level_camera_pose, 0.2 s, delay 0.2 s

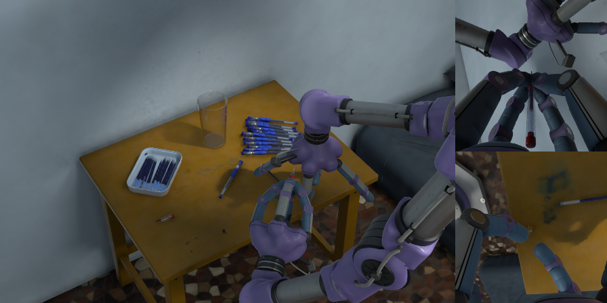R 177 1392 1358, 0 100 0, 34 0 94, 19, tips 0 -19 162, 146 0 158, 0 20 163, -145 0 158. L 106 1222 1198, 26 -30 92, 5 95 29, 4, tips 0 11 178, 11 0 179, 0 -12 178, -13 0 178. Camera 1420, -2 68 73, 100 3 0
R544848590500600500534500594019t500500500i500500500m500500500r500500500 L526806550526470592505595529004t500500500i500500500m500500500r500500500

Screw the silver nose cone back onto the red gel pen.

R544853590500600500533500594019i499500501 L526806550526470592505595529000t497479486i470501478m500527481r529501480
